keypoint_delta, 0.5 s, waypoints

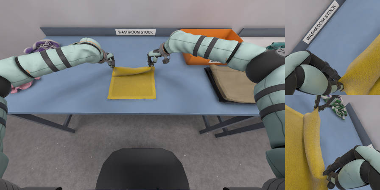R 54 393 454, -5 100 3, -81 -6 58, 0, tips 12 45 101, 19 46 106, 4 33 99. L -179 395 443, 1 100 6, -11 6 -99, 0, tips 14 -34 105, 18 -46 105, 4 -43 106. Base. Head 0 46. Camera 1274, 0 85 52, 100 0 0

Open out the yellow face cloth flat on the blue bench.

R499530531501499500501500500t506526482i496472484m501499500 L500529531501499499501499499t505461475i497525485m500514492
